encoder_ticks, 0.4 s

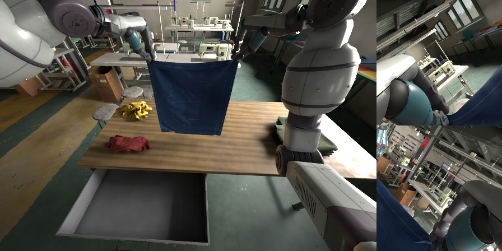R joints 70 23 -1 115 55 -96 -1, 722 -187 1320, 37 28 -88, 71 53 47, 0, tips 20 49 153, 30 60 154, 8 60 154. L joints 108 60 -67 119 61 -56 41, 729 154 1319, 42 -20 -88, -79 39 -47, 0, tips 21 -46 154, 31 -63 155, 8 -59 153. Torso joints 501. Base. Head 0 45. Camera 184 0 1471, 71 0 -71, 0 -100 0
2849,2305,2036,3359,2677,957,2036,0,20,49,153,30,60,154,8,60,154,3275,2730,1288,3407,2740,1417,2513,0,21,-46,154,31,-63,155,8,-59,153,501,0,0,2048,2048,2560

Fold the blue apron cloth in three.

2794,2311,2044,3387,2673,979,2021,0,26,86,135,28,36,142,7,48,147,3247,2745,1267,3435,2688,1436,2545,0,27,-86,136,28,-37,142,7,-50,148,500,0,0,2048,2048,2560
